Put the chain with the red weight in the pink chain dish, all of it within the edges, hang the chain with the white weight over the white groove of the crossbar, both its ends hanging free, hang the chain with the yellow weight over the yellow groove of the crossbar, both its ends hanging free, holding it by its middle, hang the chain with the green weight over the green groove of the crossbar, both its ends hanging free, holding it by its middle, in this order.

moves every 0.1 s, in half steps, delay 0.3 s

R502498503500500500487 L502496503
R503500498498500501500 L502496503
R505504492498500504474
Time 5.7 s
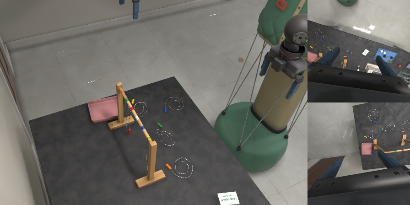C548 R482669527500600500550500413110e524631646 L608676433500600500550500413110e729641401

R509512480495500508500
R512522465494502513486
R517534447490502518500
R523542434487502522487
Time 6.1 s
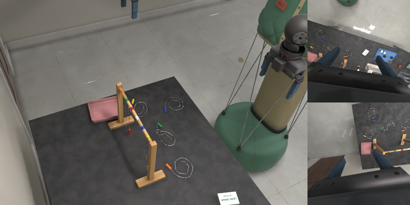C548 R482670525498600499550500413084e524631646 L608676433500600500550500413110e729641401

R524546427487502524500
R525548422485502525487e496514447
R526552419484502528500
R525550422484504528487
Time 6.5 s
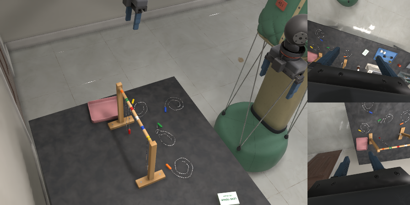C548 R486678513485599492548501413057e524633642 L608676433500600500550500413110e729641401

R527552421484504528500
R527552421483502526487 L500496504
R526550419485502525500
R527550421486502527500
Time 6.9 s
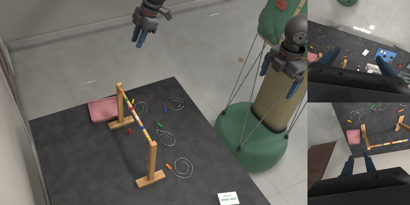C548 R491689495465592483546501411031e523635633 L608676433500600500550500413110e729641401

R525550422486502527500
R518550426485502525500
R509544438486502520500
R501544448490502515497
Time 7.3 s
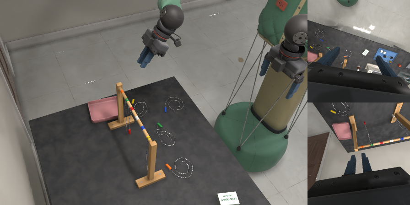C548 R496700478448582475545501411018e523638620 L608676433500600500550500413110e729641401

R490534464493502511500
R484526477497500507500
R487514489
R491506496
